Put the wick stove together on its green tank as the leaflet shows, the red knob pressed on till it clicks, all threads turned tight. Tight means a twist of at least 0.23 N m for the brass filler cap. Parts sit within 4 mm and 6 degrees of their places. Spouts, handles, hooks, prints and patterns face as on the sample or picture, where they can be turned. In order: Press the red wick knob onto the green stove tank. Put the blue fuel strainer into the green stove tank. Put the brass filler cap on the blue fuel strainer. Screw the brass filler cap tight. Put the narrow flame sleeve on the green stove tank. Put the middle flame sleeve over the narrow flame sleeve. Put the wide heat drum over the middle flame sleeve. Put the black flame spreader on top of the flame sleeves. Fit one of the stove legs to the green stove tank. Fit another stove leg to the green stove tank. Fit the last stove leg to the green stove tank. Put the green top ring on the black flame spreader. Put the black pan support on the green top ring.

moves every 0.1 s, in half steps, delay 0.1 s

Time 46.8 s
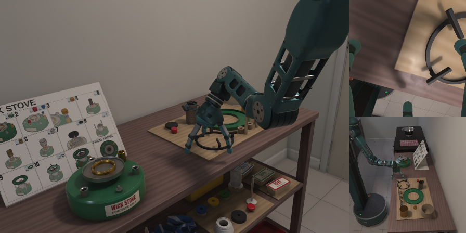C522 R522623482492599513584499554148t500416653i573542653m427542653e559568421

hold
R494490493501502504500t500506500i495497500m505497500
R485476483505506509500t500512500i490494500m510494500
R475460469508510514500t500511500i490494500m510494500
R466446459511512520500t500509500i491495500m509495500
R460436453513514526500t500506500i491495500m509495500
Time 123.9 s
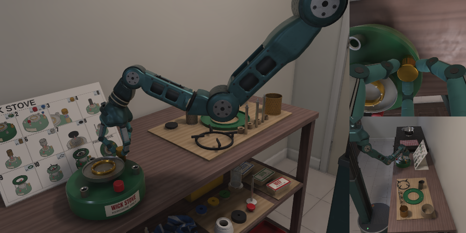C522 R451610457500600500600500508029t500477652i520511651m480511652e531573450

R502498499500466500500t500498500i501501500m499501500
R502500499500440500500t500498500i502501500m499501500
R502500499499416498500t500498500i503501500m498501500
R500500500499406498500t500498500
R500500500500404500500
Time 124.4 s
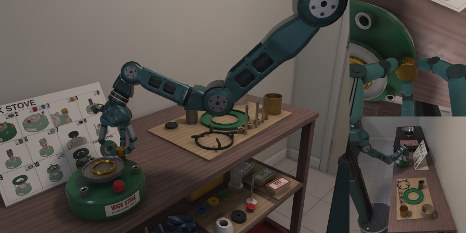C522 R451610457501600500583499556035t500474652i522513652m478513652e529570453

R498500501500402500500t500499500m498501500
R498500501498402501500t500499500i501501500
R498498501498404501500t500499500
R500498500498410501500m499501500
R499498498500442500500t500499500i501501500
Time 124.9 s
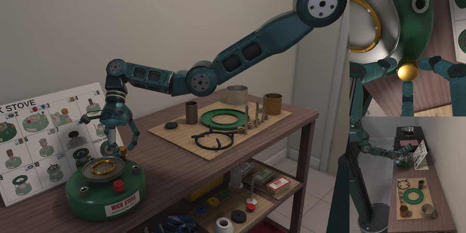C522 R451610457500600500509500600039t500472652i524514652m476514652e518557459

hold
hold
hold
Rt500504500i497498500m504498500
R501502502500502500500
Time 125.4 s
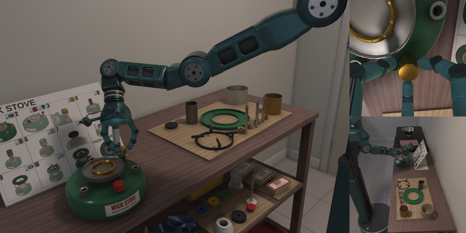C522 R451610457500600500491500600040t500471652i525514652m475514652e514549459

Rt500504500
R500500500500504500500t500504500i497498500m504498500
R500498500500516500500t500504500
R500500500500532500500t500499500i497498500m500500501
R501500502500558500500t500504498i495497498m506497497
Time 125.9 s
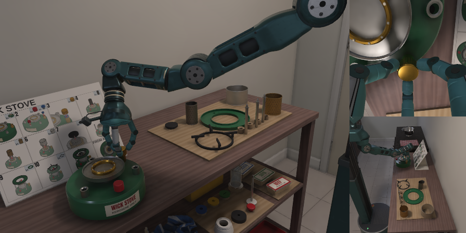C522 R451610457500600500500500600031t500477653i521512652m479512653e515551459

R501500502500582500500t500509496i489494495m512493494
R502500499500594500500t500513495i487493494m516491492
R502500499501598502500t500511496i490494495m512493494
R500500500501598502500t500511496i489493495m513492494
R500498500500596500500t500512495i487492494m514492493
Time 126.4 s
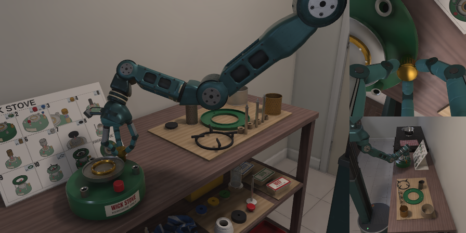C522 R451610457500600500571500571028t500477652i519511651m481511652e525566456

R501498502500596500500
R501500502500590500500
R500498500500558500500m514491493
Rt500510496i490494495m512493494
R501498502502504499500t500508497i492495496m509494496
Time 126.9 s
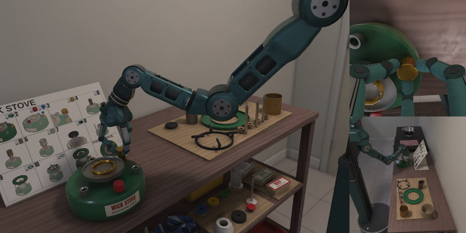C522 R451610457500600500600500509028t500477652i519511652m481511652e531573450

Ri492495496m509494496
Rt500510496i491494495m511493495
Rt500508497i492495496m509494496
R500500500500498500500t500503499i497498499m503498499
R500498500500496500500t500499500i501500500m499500500
R500498500500484500500t500498500i501501500m499501500
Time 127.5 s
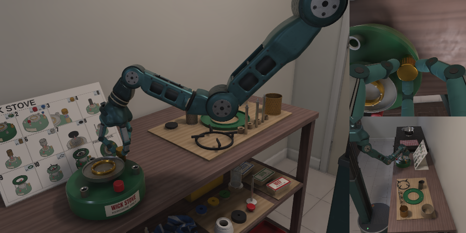C522 R451610457500600500600500509028t500477652i519511652m481511652e531573450

R500500500500468500500t500498500i502501500m498501500
R500502500500440500500t500498500i502501500m498501500
R500500500500416500500t500497500i503501500m498501500
R501500502498406501500t500498500
R500500500498404499500m498501500
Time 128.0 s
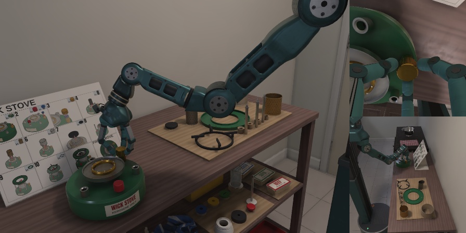C522 R451610457500600501587499548035t500473652i522513652m478513652e529571453

R500500500500402500500t500499500i501501500m498501500
R498498501500402500500
R498500501500404500500i501501500
R500498500498410501500
R502498499498444501500
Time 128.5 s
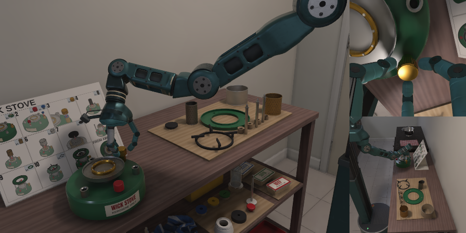C522 R451610457500600501517499599040t500472652i524514652m476514652e518557458

R500498500500478500500
hold
R500500500
Rt500503500i499499500m502499500
R500502500500502500500t500505500i494496500m504498500
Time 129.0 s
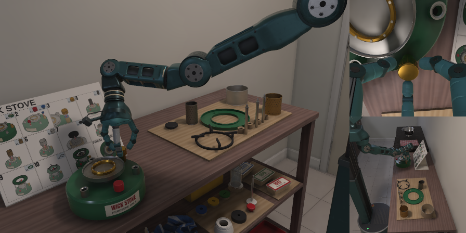C522 R451610457500600500491500600040t500472652i525514652m475514652e514550459

R500502500500504500500i492495500
R500504500t500505500i497498500m504498500
R501504502500504500500t500505500i501500500m504497500
R502502499500514500500t500501500i499499500m502499500
R500502500500528500500t500511495i484491492m514492493
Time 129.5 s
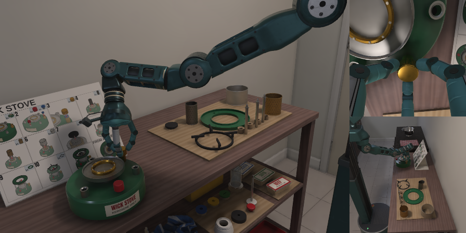C522 R451610457500600500493500600031t500477653i521512653m479512653e514550459

R501502502500546500500t500522488i470483481m527485482
R501502502500558500500t500523487i469482479m529484480
R501500502500564500500t500523487i469482479m529484480
R501498502500566500500t500526485i466480476m532482477
R501498502500562500500t500523488i469482480m529484481
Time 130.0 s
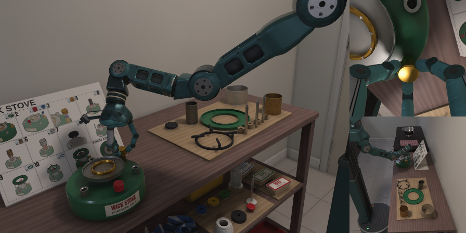C522 R451611457500600500535500594026t500479651i519511652m481511651e521561458

R502498501500556500500t500526486i466480476m532482477
R502498501500554500500t500529483i463479472m535480473
R502498501500556500500t500526485i466480476m532482477
R502498501500556500500t500528483i463479472m535480473
R502498501502554499500t500530482i462478470m537480471
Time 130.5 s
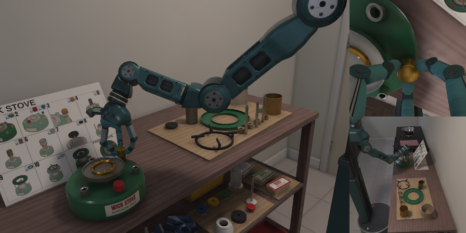C522 R451611457500600500578500562026t500479651i519511652m481511651e527569454

R502498501502554499500m537480471
R502498501500550500500m537480471
R502498501500532500500m537480471
hold
hold
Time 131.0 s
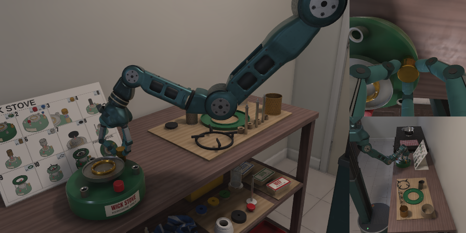C522 R451611457500600500597500524026t500479651i519511651m481511651e530572451

Rt500523487i470482479m530484480
R502496501t500508496i489493495m511494495
R502496501500498500500t500499500i500500501m500500501
R502494501500496500500t500499500i501500500m499501500
R502494499500486500500t500499500i501501500m499501500
R500496500500470500500t500499499i501501499m499501499
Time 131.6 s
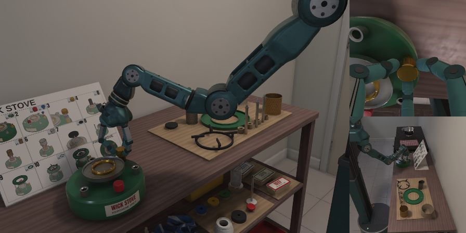C522 R451610457500600500597500526031t500476652i520512653m479512652e530572451

R500498500500444500500t500497499i503502499m497502499
R500500500500422500500
R500500500500410500500i502501500m498501500
R501500502500408500500t500499501
R500500500500406500500t500499501i501501501m499501501
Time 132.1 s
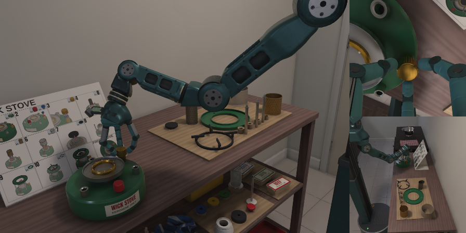C522 R451610457500600501563499577037t500473651i523513652m477513652e526567455

R500498500498412501500t500499501
R498498501498446501500t500499500
Rt500499500
R500500500500498500500m499500500
hold
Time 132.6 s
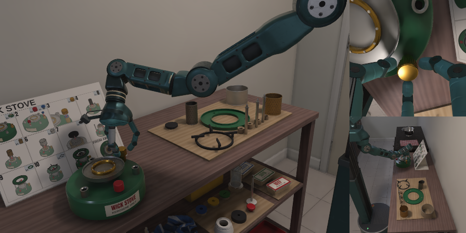C522 R451610457500600500518500598040t500472652i524514652m476514652e518557459

Rt500502500i498499500m502499500
Rt500504500i496497500m504498500
R500502500500502500500t500504500
Rt500504500i496497500m504498500
R500500500500504500500t500504500i495497500m504498500
R500500500500512500500t500504500i499500500m504498500
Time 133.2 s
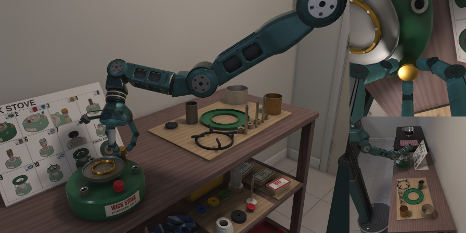C522 R451610457500600500519500598031t500476652i521512653m479512652e519557459

R500502500500522500500t500506498i491495496m508495497
R502502499500528500500t500518491i476486485m523486486
R500502500500530500500t500522488i471483481m528484481
R500502500500530500500t500523487i469482478m530483479
R500500500500530500500t500527484i465480474m534481474
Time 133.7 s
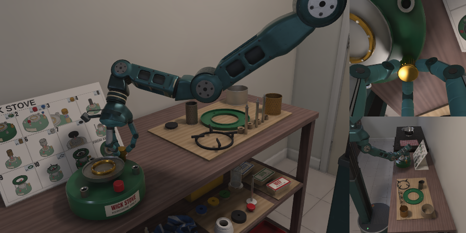C522 R451610457500600500540500592027t500479652i519511652m481511652e521561458

R500500500500498500500t500530481i462478469m537479470
Rt500529482
hold
Ri463478470
hold
R500498500500502500500
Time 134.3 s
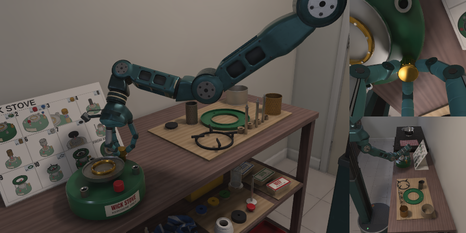C522 R451611457500600500541500591026t500479651i519511652m482511652e522562458

R500498500500508500500
R500498500500516500500
R500498500500522500500
R500498500500526500500
R500498500500520500500
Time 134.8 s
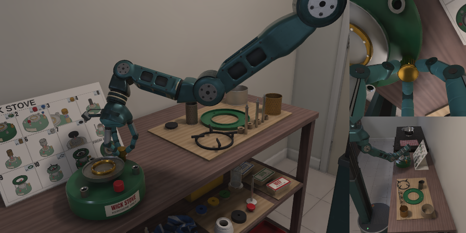C522 R451610457500600500551500586026t500479651i519511652m482511652e523564457

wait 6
Rt500520490i473485483m526485483
R500496500t500505498i493496497m507496497
Rt500499500i501500500m499500500
Rt500499500
Rt500499500i501501500m499500500
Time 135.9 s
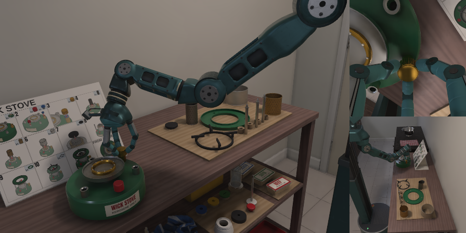C522 R451610457500600500555500583029t500477652i520512652m480511652e524565457

Rt500498500i501501500m499501500
Rt500498499i502501499m499501499
Rt500498499
Rt500500499
Rt500500501i501501500m499501500
Rt500499501i501501501m498501501
R502498501t500498501
R502496501
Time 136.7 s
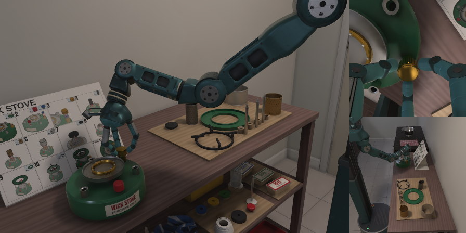C522 R451610457500600500556500583036t500474652i523513652m477513652e524565457

R500494500
R500490500t500499500
R500480500
R500474500
R500474500t500499501
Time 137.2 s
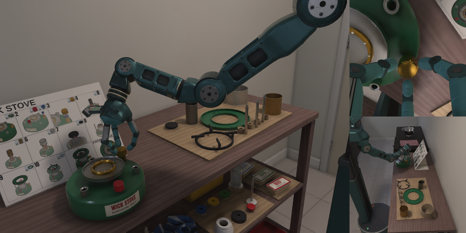C522 R451607457500600500556500583038t500472652i524514652m476514652e524565457

R500478500
R500486500
hold
hold
hold
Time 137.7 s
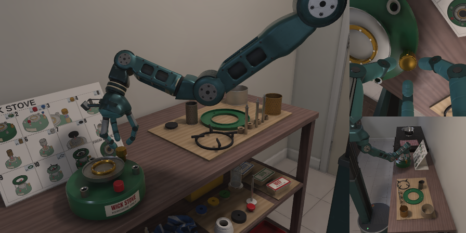C522 R451603457500600500556500583039t500471653i524514652m476514652e523563457

hold
hold
R500502500
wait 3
R512498507502502508500t500497500i503502500m496502500
R525496516504502515500t500491500i508505500m491505500
R542494526506502523500t500486500i513507500m487507500
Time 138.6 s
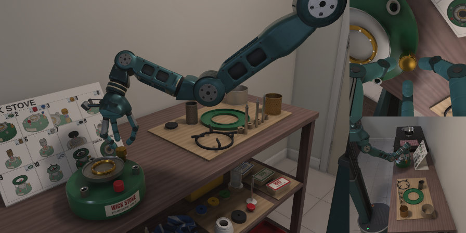C522 R453603458497600501557501582042t500470653i525515652m475515652e527568457

R554492533508502529500t500486500i513507500m487507500
R562494539507502533500
R563494541507502535500
R563492543509502535500
R566492547509504533500
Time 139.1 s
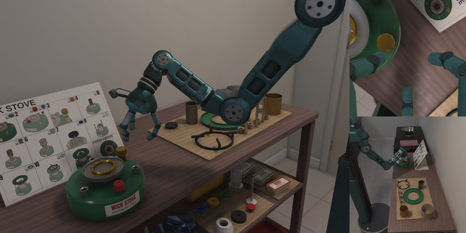C522 R465601467471595507557511582073t500455653i539522652m461522652e545582457

R571494558509508533500
R572496570510512530500
R571498579509516525500
R565500582507520517500
R558502586503522512500
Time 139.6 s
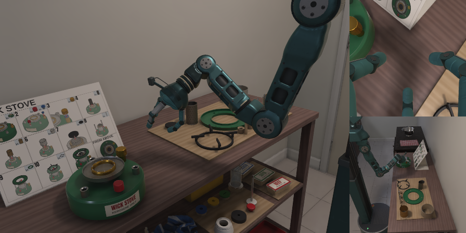C522 R483599483446582518559521578074t500454653i539523652m461523652e569592454

R553504589502524506500
R550504594501528502500
R548504595500530500500
R545502598500530500500
R541498599498530501500
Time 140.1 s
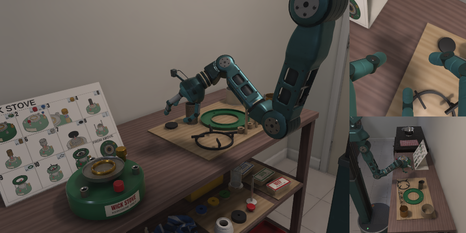C522 R498600508447579532574524563074t500454653i539523652m461523652e576593456

R538496597494532502500
R535494600492534502500
R531492599492534502500
R527488601490534503500
R524492597491534505500
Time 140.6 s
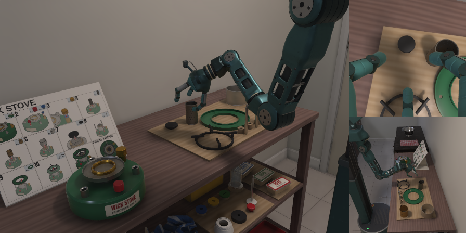C522 R508599535457580542588529537074t500454653i539523652m461523652e575590466

R522496589493532504500
R517506566494524502500
R511514541496516501500
R505512519
hold
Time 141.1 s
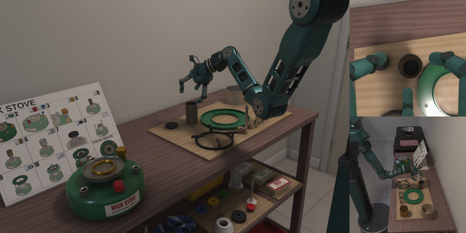C522 R514599555465582545594533513074t500454653i539523652m461523652e573586476

hold
hold
R496520501
R492540502
R494554500
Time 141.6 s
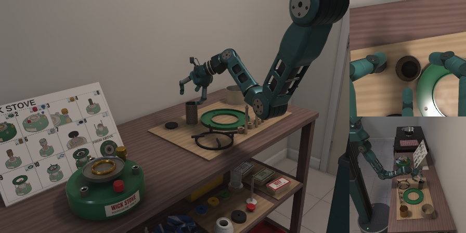C522 R513603556465582546594533512074t500454653i539523652m461523652e573586476

R498556501
R500554500
R502544499
R502526499
hold
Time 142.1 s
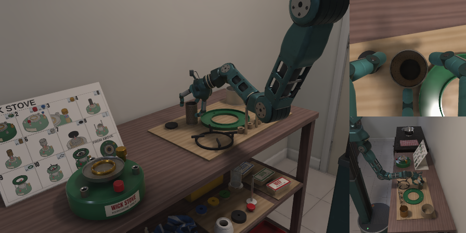C522 R513616556465582546594533512074t500454653i539523652m461523652e574588472

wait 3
Rt500503500i498499500m502499500
Rt500506500i496498500m504498500
hold
Rt500506500i496497500m504498500
Rt500506500i496497500m504498500
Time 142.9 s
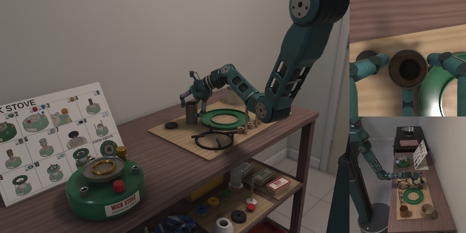C522 R513616556465582546594533512066t500460653i536521653m464521652e574588472

Rt500506500i496497500m504497500
Rt500506500i496497500m504497500
Rt500500499i500500499m504497500
Rt500504498i496498499m503498499
Rt500509497i490494497m508495497
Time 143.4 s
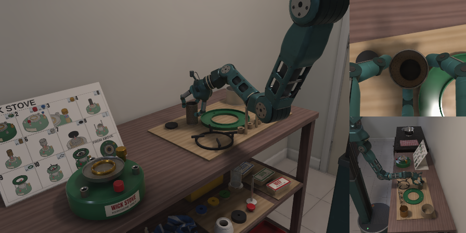C522 R513616556465582546594533512059t500464653i534520653m468519653e574588472

Rt500514496i484491495m513492495
Rt500514496i482490494m515492495
R499498498m513493496
R497482497500498500500
R493466487501496502500t500514496m511494497
